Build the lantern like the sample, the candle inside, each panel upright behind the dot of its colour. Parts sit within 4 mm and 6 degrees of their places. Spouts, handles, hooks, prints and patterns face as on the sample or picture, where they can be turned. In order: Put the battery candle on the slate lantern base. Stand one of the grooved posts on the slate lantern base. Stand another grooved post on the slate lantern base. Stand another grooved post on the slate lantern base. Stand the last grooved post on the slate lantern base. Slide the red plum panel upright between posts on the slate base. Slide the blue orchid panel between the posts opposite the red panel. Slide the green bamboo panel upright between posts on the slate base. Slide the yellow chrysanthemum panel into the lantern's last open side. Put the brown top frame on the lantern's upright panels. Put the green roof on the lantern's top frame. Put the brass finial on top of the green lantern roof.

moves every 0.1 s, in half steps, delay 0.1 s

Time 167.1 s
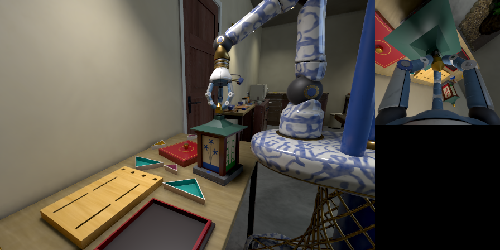C514 R536526413491595471479470407024t500481647i517509646m481511646e611429411

R499510498
R500510500
R502510499
R500508500
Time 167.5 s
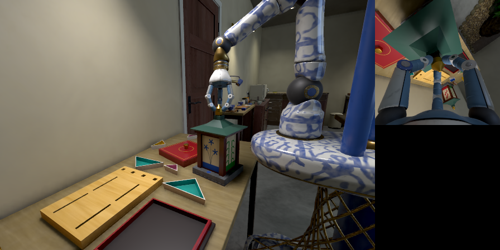C514 R536528413493596473481472406024t500481647i517509646m481511646e610429412

R500504500
hold
hold
R500506500
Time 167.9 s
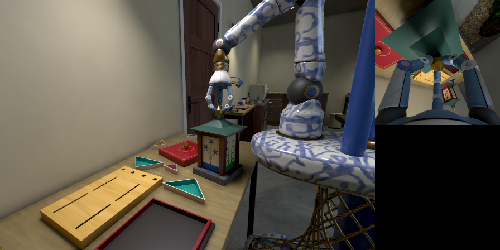C514 R536529413493596473481472406024t500481647i517510646m481511646e609429412

R500510500
R499514498
R500516497
R500518497
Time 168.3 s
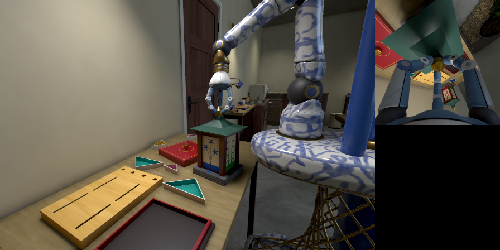C514 R536530413493596473481472406024t500482646i517510646m481512646e609429412

R499518496
hold
R499516496
hold
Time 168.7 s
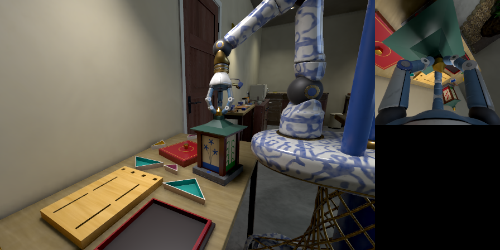C514 R537531413492596473481472406024t500484645i517512646m481513646e608429412

hold
R499512496t500505498i492494496m509494496
R499506496t500499500i499500500m501500500
R500502497i501500500m499500500
R500500497t500498500i501500500m499500500
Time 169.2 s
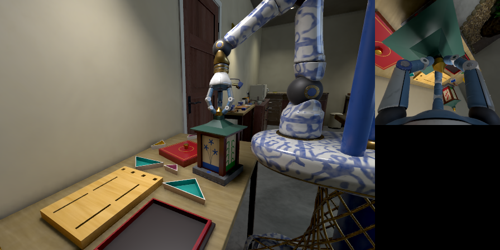C514 R536531413493596473480472406026t500483644i518513647m480514647e609429412

Rt500498500i501501499m499500499
R500500500t500497501i502501500m498501500
R500500500t500490502i506503500m494503500
Rt500487502i506502500m495502500
Rt500486502m497500500
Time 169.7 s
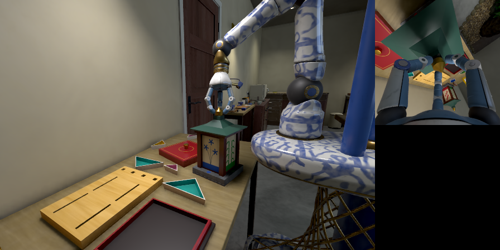C514 R536530413493596473481472406035t500479645i522515647m476516647e609429412

Rt500493501i502500500m500498500
R500498500t500500501
R499494498504500499500
R499488496510500497500t500502500
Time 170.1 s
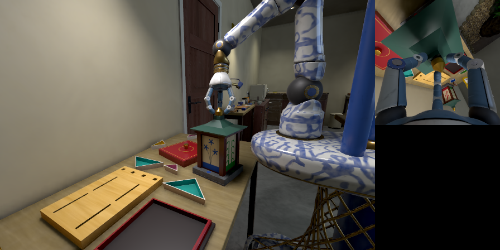C514 R536530413493596474480473406043t500470647i525515646m475515646e609429412

R499478493521498494500
R498470491527498492500
R495468491528500493500
R495472494526500495500
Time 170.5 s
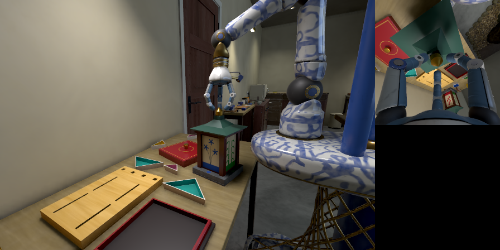C514 R536525412498599488480487403042t500470647i525515646m475514646e611429411

R498482497519500495500
R498490497510500497500
R500496497
R500498500502500499500
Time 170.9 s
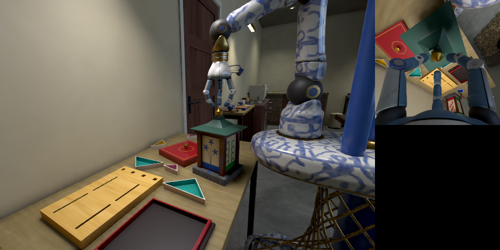C514 R536522412500600500480500402042t500470647i525515646m475514646e611429410

hold
hold
Rt500503500i498498500m502499500
Rt500508500i493496500m507496500
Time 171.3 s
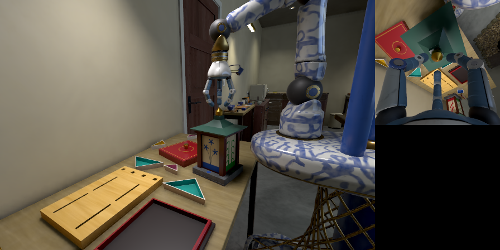C514 R536522412501600500480500402041t500471647i525515647m475514646e611429410

Rt500512500i490494500m510494500
Rt500512500i490494500m510494500
Rt500512500i489494500m511494500
Rt500503499i495497498m505497498
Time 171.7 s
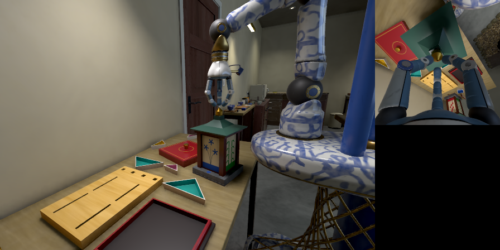C514 R536522412501600500480500402015t500485647i514508647m486508647e611429410

Rt500510495i487492493m513493493
Rt500502500i498498500m503499500
Rt500506498i493496497m507496497
Rt500506497i493496496m507496496
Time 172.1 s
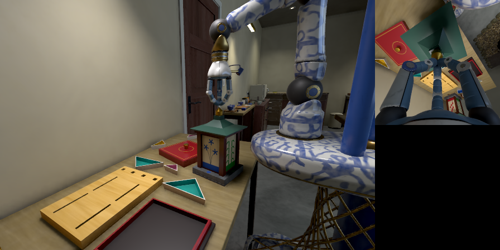C514 R536522412501600500480500402001t500491645i507504645m493504645e611429410

Rt500499500i500500501m500500501
R500508500t500500501i499500500m500500501
R502514499t500498502i502502502m498501502
R500516500t500502500i497499499m503499499
R501514502t500499501i501501501m499501501
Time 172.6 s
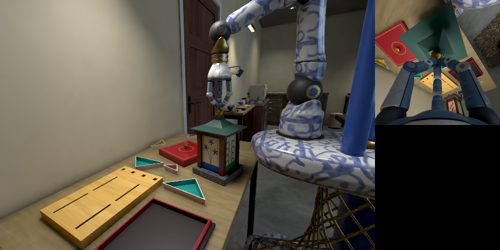C514 R536524412501600500480500402002t500490646i508504646m492504646e610429410

R501510504
R501510504i502501501m498501501
R501512504i502501501
R501516504
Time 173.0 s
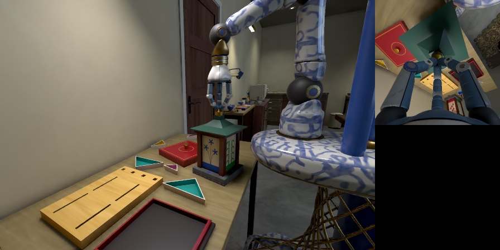C514 R536526412500600500480500402003t500490646i508505646m492505646e609429410

R501516502i502501501
R501520502m499500501
R501524502i501500501m500500501
R500526500t500498501i500500501
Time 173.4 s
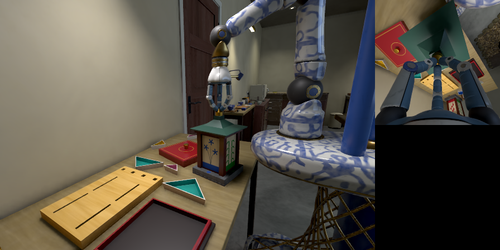C514 R536527412500600500480500402007t500491646i510506647m489506647e609429410

Ri499499501
R500524500t500501500i496497498m505497497
Rt500504499i491495495m509494495
hold
R500522500t500503500i492495496m509494496
R502510499t500486506i507503503m494503503
R500494500499502498500t500459509i536520505m464520505
R501468502499506498500t500434503i554531501m446530501
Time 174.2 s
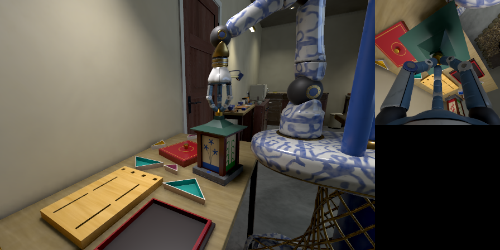C514 R536527413500600500480500402015t500486648i514508649m486508649e609429410

R503438510500514500500t500444496i550529495m449529495
R506420531500522500500t500466493i530517493
R508418552500528500500m487508495
R510430574500530500500t500495498
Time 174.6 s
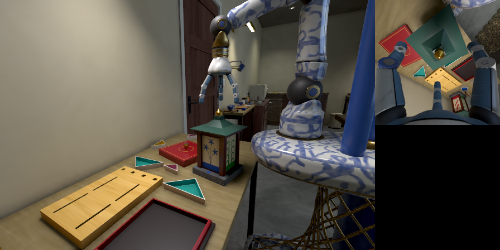C514 R537516415500600500471500404138t500423648i566538648m433538648e614429410

R515446590500532500500
R517462599500532497500
R518472603500532497500
R516482604502532499500
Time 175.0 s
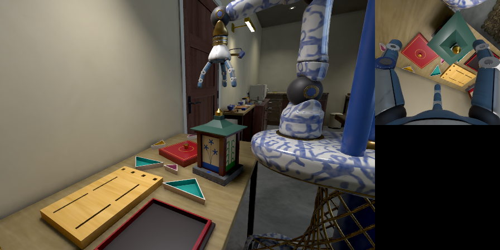C514 R540503435501600499448499415142t500418646i571541647m429541646e615429411

R516488602503530500500
R516494589503526500500
R513498571502520499500
R507500548502514499500
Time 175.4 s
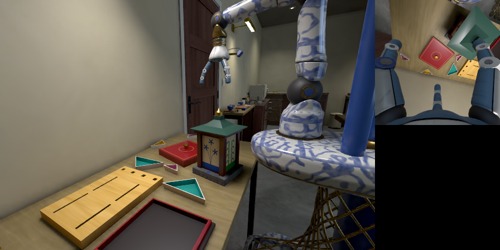C514 R543501455500600499431499427142t500418646i571541647m429541646e611429413

R504500528500508500500
R503500513501504502500
hold
hold
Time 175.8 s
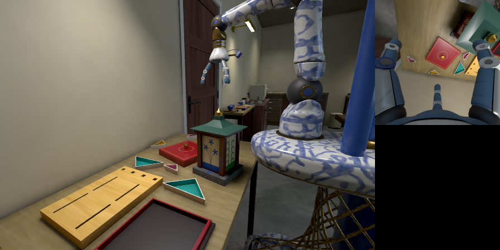C514 R544501461500600499427499431142t500418646i571541647m429541646e610429414

hold
hold
hold
hold
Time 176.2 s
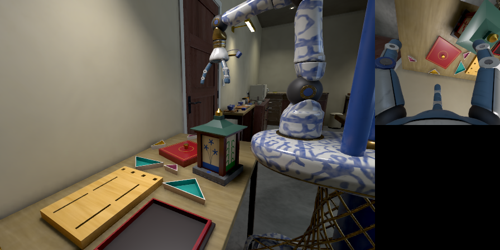C514 R544501460500600500427500431142t500418646i571541647m429541646e610429414

hold
hold
hold
hold
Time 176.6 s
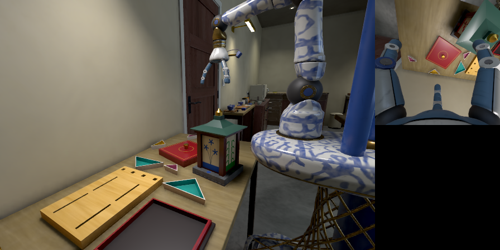C514 R544501460500600500427500431142t500418646i571541647m429541646e610429414

hold
hold
hold
hold
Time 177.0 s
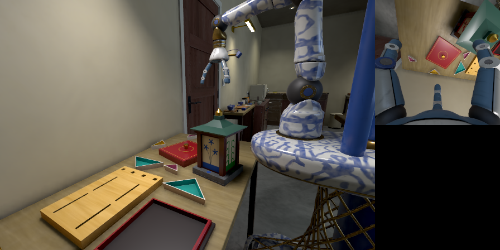C514 R544501460500600500427500431142t500418646i571541647m429541646e610429414

done
